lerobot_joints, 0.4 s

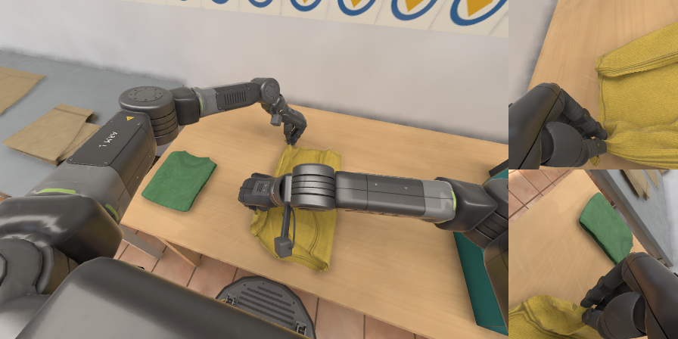R joints 75 18 -90 122 51 -61 16, 308 98 91, 22 0 -98, 3 100 1, 0, tips 13 41 124, 21 52 126, 1 50 126, -13 47 122, -27 49 109. L joints 83 22 -94 59 109 -48 -38, 608 65 52, -2 0 -100, -43 90 0, 0, tips 15 -40 126, 22 -51 126, 3 -48 125, -13 -47 122, -28 -49 109. Torso joints 284. Base. Head 18 51. Camera 88 26 566, 56 20 -80, 32 -95 -1
{"right_j1.pos": 75.2, "right_j2.pos": 18.3, "right_j3.pos": -90.0, "right_j4.pos": 122.2, "right_j5.pos": 51.1, "right_j6.pos": -60.9, "right_j7.pos": 15.9, "right_grip.pos": 0, "right_thumb_x.pos": 13.2, "right_thumb_y.pos": 40.8, "right_thumb_z.pos": 124.4, "right_index_x.pos": 20.8, "right_index_y.pos": 52.5, "right_index_z.pos": 126.1, "right_middle_x.pos": 1.3, "right_middle_y.pos": 50.3, "right_middle_z.pos": 126.4, "right_ring_x.pos": -12.5, "right_ring_y.pos": 47.3, "right_ring_z.pos": 121.9, "right_little_x.pos": -27.2, "right_little_y.pos": 48.5, "right_little_z.pos": 109.0, "left_j1.pos": 82.9, "left_j2.pos": 22.3, "left_j3.pos": -94.1, "left_j4.pos": 58.9, "left_j5.pos": 108.8, "left_j6.pos": -47.6, "left_j7.pos": -37.5, "left_grip.pos": 0, "left_thumb_x.pos": 14.9, "left_thumb_y.pos": -39.9, "left_thumb_z.pos": 125.6, "left_index_x.pos": 22.4, "left_index_y.pos": -51.1, "left_index_z.pos": 125.9, "left_middle_x.pos": 2.6, "left_middle_y.pos": -47.7, "left_middle_z.pos": 125.0, "left_ring_x.pos": -12.7, "left_ring_y.pos": -46.7, "left_ring_z.pos": 121.8, "left_little_x.pos": -28.0, "left_little_y.pos": -48.8, "left_little_z.pos": 109.5, "t1.pos": 284.5, "forward.pos": 0.0, "left.pos": 0.0, "turn_left.pos": 0.0, "pan.pos": 18.5, "tilt.pos": 50.9}

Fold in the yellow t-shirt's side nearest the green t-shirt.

{"right_j1.pos": 75.2, "right_j2.pos": 30.9, "right_j3.pos": -92.7, "right_j4.pos": 134.7, "right_j5.pos": 40.4, "right_j6.pos": -61.4, "right_j7.pos": 15.8, "right_grip.pos": 0, "right_thumb_x.pos": 19.3, "right_thumb_y.pos": 72.8, "right_thumb_z.pos": 108.3, "right_index_x.pos": 19.5, "right_index_y.pos": 32.6, "right_index_z.pos": 117.3, "right_middle_x.pos": 4.6, "right_middle_y.pos": 39.5, "right_middle_z.pos": 120.5, "right_ring_x.pos": -12.5, "right_ring_y.pos": 47.2, "right_ring_z.pos": 121.8, "right_little_x.pos": -27.1, "right_little_y.pos": 49.3, "right_little_z.pos": 109.0, "left_j1.pos": 83.1, "left_j2.pos": 16.5, "left_j3.pos": -93.4, "left_j4.pos": 52.3, "left_j5.pos": 110.5, "left_j6.pos": -51.3, "left_j7.pos": -38.3, "left_grip.pos": 0, "left_thumb_x.pos": 19.1, "left_thumb_y.pos": -75.2, "left_thumb_z.pos": 108.1, "left_index_x.pos": 18.4, "left_index_y.pos": -31.3, "left_index_z.pos": 117.3, "left_middle_x.pos": 4.6, "left_middle_y.pos": -40.1, "left_middle_z.pos": 121.1, "left_ring_x.pos": -12.7, "left_ring_y.pos": -47.4, "left_ring_z.pos": 121.7, "left_little_x.pos": -27.9, "left_little_y.pos": -49.3, "left_little_z.pos": 109.5, "t1.pos": 284.3, "forward.pos": -0.1, "left.pos": 0.0, "turn_left.pos": 0.0, "pan.pos": 18.5, "tilt.pos": 50.9}
